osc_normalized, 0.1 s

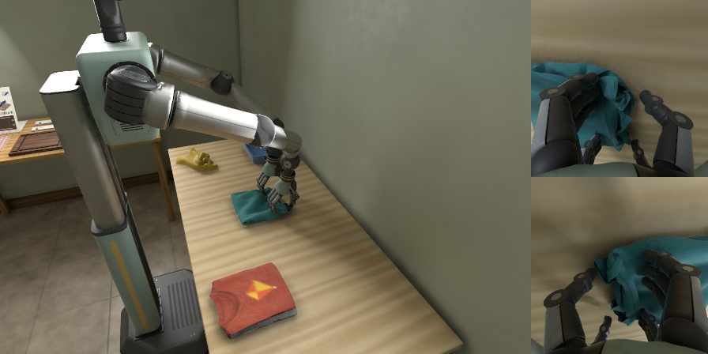R 557 -89 36, -9 3 -100, -100 0 9, 67, tips 0 -43 145, 23 41 147, 0 41 147, -23 42 146. L 554 46 35, -7 -2 -100, 100 0 -7, 61, tips 0 40 145, 23 -39 147, 0 -39 147, -23 -39 147. Base. Camera 134 -1022 897, 28 77 -57, 94 -34 0

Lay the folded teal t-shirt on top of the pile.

[0.000, 0.004, -0.021, 0.000, 0.000, 0.000, -0.07, 0.000, 0.000, 0.000, 0.000, 0.000, 0.000, 0.000, 0.000, 0.000, 0.000, 0.000, 0.000, 0.000, 0.006, -0.023, 0.000, 0.000, 0.000, 0.02, 0.000, 0.000, 0.000, 0.000, 0.000, 0.000, 0.000, 0.000, 0.000, 0.000, 0.000, 0.000, 0.000, 0.000, 0.000]
